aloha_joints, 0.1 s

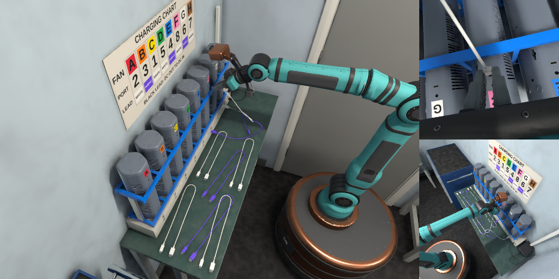R joints -10 -7 100 -2 36 2, 753 115 1106, 76 11 -64, -15 99 0, 11. Camera 308 947 1833, 33 -57 -75, -87 -50 0
[-0.171, -0.114, 1.741, -0.034, 0.632, 0.041, 0.10]

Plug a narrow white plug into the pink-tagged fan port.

[-0.170, -0.106, 1.732, -0.033, 0.633, 0.040, 0.00]
